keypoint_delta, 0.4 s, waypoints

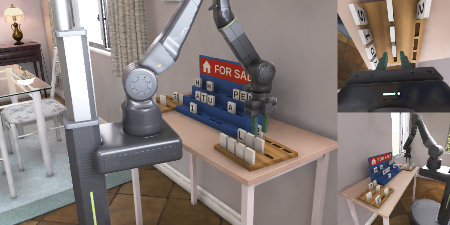R 312 510 1228, 0 100 0, 89 0 45, 34. Base. Camera 1391, -2 33 94, 100 5 0

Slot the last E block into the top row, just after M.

R501527500 B500500500
